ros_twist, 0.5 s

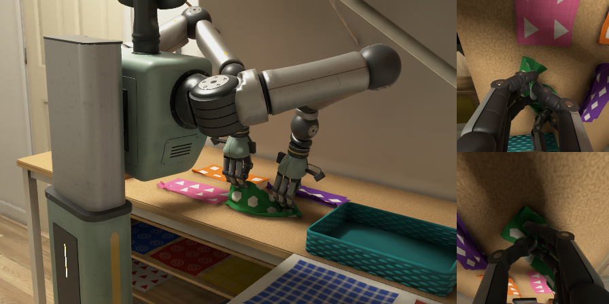R 442 -130 824, -2 18 -98, -99 -15 -1, 0, tips 0 -5 143, 23 0 144, 0 12 148, -23 1 144. L 368 -13 865, 10 2 -99, 98 15 10, 0, tips 0 7 143, 23 -1 144, 0 -10 147, -23 -1 144. Base. Camera -649 -1022 1373, 66 69 -28, 73 -69 3

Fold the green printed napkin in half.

right_twist: {linear: {x: 0.007, y: 0.026, z: -0.028}, angular: {x: 0.03, y: 0.02, z: 0.00}}
right_gripper: {position: 0.000}
right_thumb: {thumb_x: 0.000, thumb_y: 0.000, thumb_z: 0.000}
right_index: {index_x: 0.000, index_y: 0.000, index_z: 0.000}
right_middle: {middle_x: 0.000, middle_y: 0.000, middle_z: 0.000}
right_ring: {ring_x: 0.000, ring_y: 0.000, ring_z: 0.000}
left_twist: {linear: {x: 0.000, y: 0.000, z: 0.000}, angular: {x: 0.00, y: 0.00, z: 0.00}}
left_gripper: {position: 0.000}
left_thumb: {thumb_x: 0.000, thumb_y: 0.000, thumb_z: 0.000}
left_index: {index_x: 0.000, index_y: 0.000, index_z: 0.000}
left_middle: {middle_x: 0.000, middle_y: 0.000, middle_z: 0.000}
left_ring: {ring_x: 0.000, ring_y: 0.000, ring_z: 0.000}
cmd_vel: {linear: {x: 0.000, y: 0.000}, angular: {z: 0.000}}
